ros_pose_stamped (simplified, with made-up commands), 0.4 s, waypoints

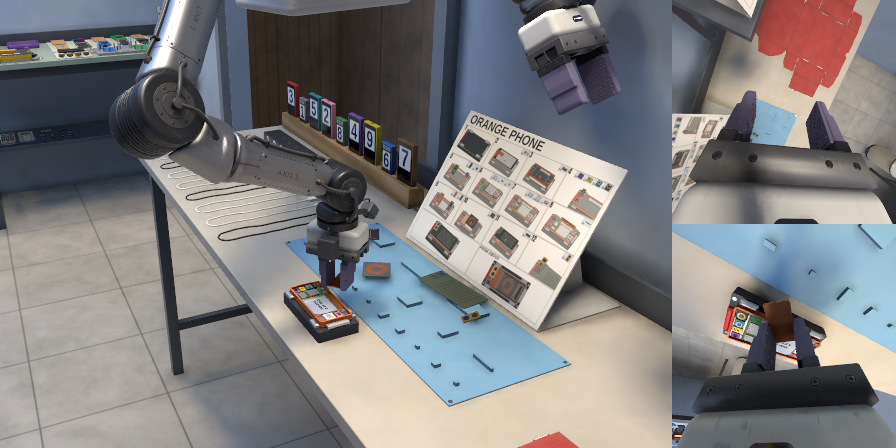R 245 -187 62, 0 0 -100, 91 41 0, 25. L 623 -116 441, 56 0 -83, -1 -100 -1, 63. Base. Camera 1060 -900 645, -69 60 -41, 66 75 0
right_pose: {position: {x: 0.2450, y: -0.1865, z: 0.0623}, orientation: {x: -0.541, y: -0.841, z: 0.001, w: 0.001}}
right_gripper: {position: 0.0252}
left_pose: {position: {x: 0.6233, y: -0.1165, z: 0.4413}, orientation: {x: -0.956, y: 0.007, z: -0.294, w: 0.001}}
left_gripper: {position: 0.0631}
base: {forward: 0.0000, left: 0.0000, turn_left: 0.000}

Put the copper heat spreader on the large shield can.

right_pose: {position: {x: 0.2137, y: -0.2180, z: 0.0625}, orientation: {x: -0.737, y: -0.676, z: 0.001, w: 0.001}}
right_gripper: {position: 0.0223}
left_pose: {position: {x: 0.6235, y: -0.1165, z: 0.4412}, orientation: {x: -0.956, y: 0.007, z: -0.294, w: 0.002}}
base: {forward: 0.0001, left: 0.0000, turn_left: 0.000}
